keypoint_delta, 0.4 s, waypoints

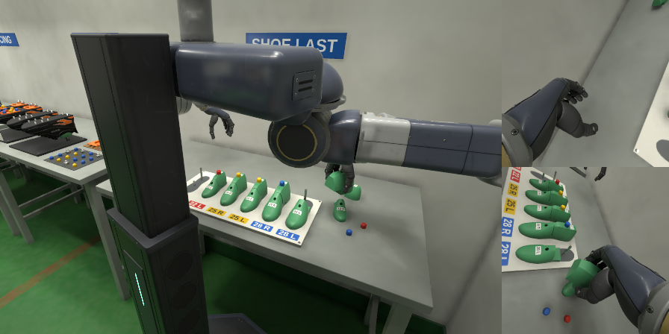R 269 414 707, 1 100 -1, -46 1 89, 42, tips 14 17 124, 22 73 125, 5 75 126, -12 74 122, -28 70 109. L -126 390 1091, 0 100 0, -88 0 -48, 60, tips 15 -9 125, 21 -84 125, 4 -84 125, -12 -85 122, -28 -87 109. Base. Camera 545, 0 45 89, 100 0 0

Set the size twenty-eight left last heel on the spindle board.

R434506535511500533487500470t502535489i499483496m500488497r500495499l500500500 L500500500t500501500i500500500m500500500r500500500l500501500 B500500500
